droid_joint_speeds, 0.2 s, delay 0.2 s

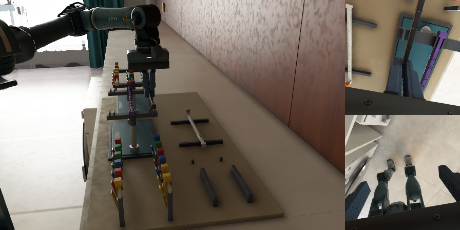R joints 112 39 -89 109 -69 98 -108, 395 -133 258, 0 0 -100, 0 -100 0, 110. L joints 62 106 -55 110 -81 95 -39, 294 516 183, 0 1 -100, -72 -69 0, 5. Torso joints 490. Base. Camera 878 -189 481, -54 75 -37, 82 58 -2

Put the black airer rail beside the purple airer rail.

[0.00, 0.00, 0.00, -0.02, 0.00, 0.00, -0.01, 0.00, 0.17, 0.31, -0.41, -0.15, 0.01, -0.17, -0.49, 1.00, -0.001, 0.000, 0.000, 0.00]
